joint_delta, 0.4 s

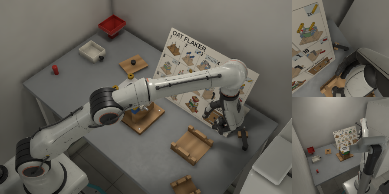R joints 36 47 41 -39 110 0, 625 -371 981, -20 53 -83, 24 -79 -56, 34, tips 22 38 176, 33 94 178, 9 94 178, -14 57 93, -30 56 84. Torso joints 418. Base. Camera -110 -724 2101, 45 43 -78, 67 -74 -2

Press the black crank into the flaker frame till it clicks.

R505467573568254527501t500500500i500501500m500501500r499500500l500500500 B500500500
